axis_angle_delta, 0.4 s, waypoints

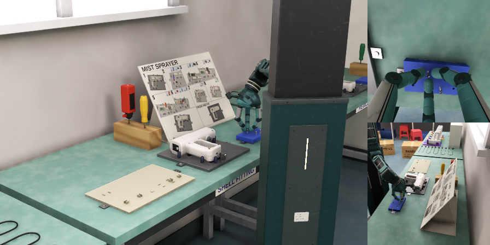R 330 66 44, 0 0 -100, 36 -93 -1, 13, tips 0 -15 152, 13 7 152, -12 7 153. Base. Camera -1553 505 674, 95 -9 -30, -10 -100 0

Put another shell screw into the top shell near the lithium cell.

position: -0.1 0.0 -0.8; rotation: -0.89 -0.46 0.02 0.4; gripper: 1.3; thumb: 0.0 0.0 0.0; index: 0.0 0.0 0.1; middle: 0.0 0.0 0.0
base: 0.0 0.0 0.0
